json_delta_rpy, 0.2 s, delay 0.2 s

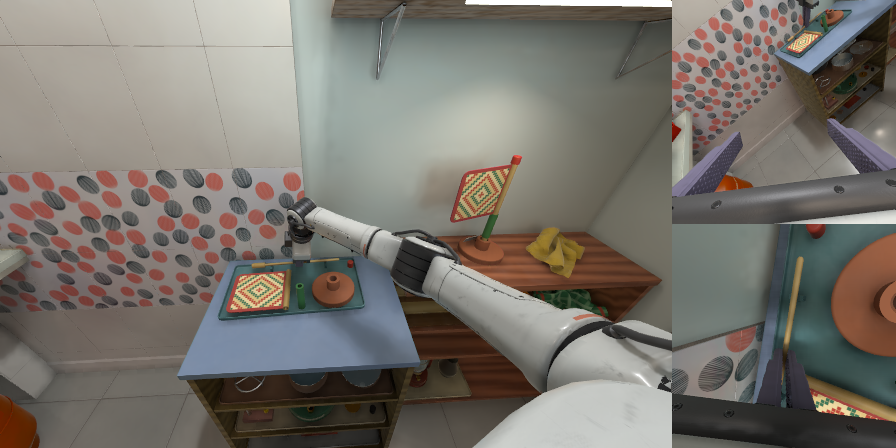R 720 -272 699, 40 -7 -91, -83 40 -39, 6. L 357 485 901, 62 -54 -57, -78 -54 -33, 128. Head -32 33. Camera 145 -48 1231, 71 -45 -54, -54 -84 0

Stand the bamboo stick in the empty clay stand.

{"right": {"position": {"x": -17.2, "y": 2.5, "z": 21.9}, "rotation": {"roll": -2.7, "pitch": -2.3, "yaw": 11.0}, "grip": 0.00}}
